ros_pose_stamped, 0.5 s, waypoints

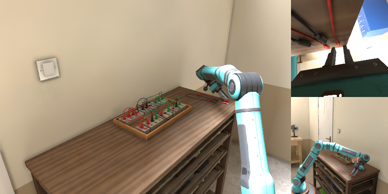R 647 -461 29, -73 -28 -63, 36 -93 0, 24. Base. Camera -187 695 632, 77 -48 -41, -54 -84 -1
pose: {position: {x: 0.6473, y: -0.4614, z: 0.0287}, orientation: {x: 0.888, y: 0.164, z: -0.423, w: 0.078}}
gripper: {position: 0.0235}
base: {forward: 0.0000, left: 0.0000, turn_left: 0.000}

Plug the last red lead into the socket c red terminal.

pose: {position: {x: 0.6469, y: -0.4611, z: 0.0154}, orientation: {x: 0.876, y: 0.162, z: -0.446, w: 0.082}}
base: {forward: -0.0003, left: -0.0001, turn_left: 0.000}
